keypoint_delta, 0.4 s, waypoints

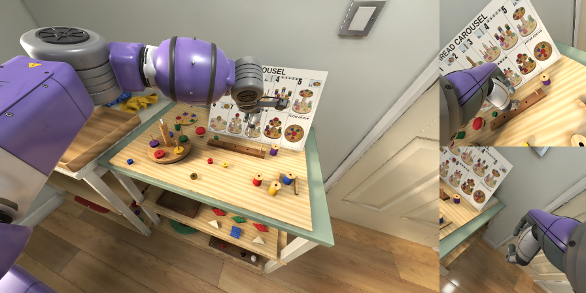R 466 205 199, 0 100 0, 17 0 99, 12, tips 17 28 106, 18 66 108, 6 43 74, -10 40 66. L 110 307 406, -1 100 -1, -40 -1 -92, 10, tips 15 -29 124, 15 -65 126, 7 -44 74, -10 -40 66. Base. Head 20 43. Camera 437, 0 68 73, 100 0 0

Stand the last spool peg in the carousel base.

R500500500499500495501500504t500500500i499500500m500500500r500500500 L547532499502500498502499508t500500500i500500500m500500500r500500500 B500500500
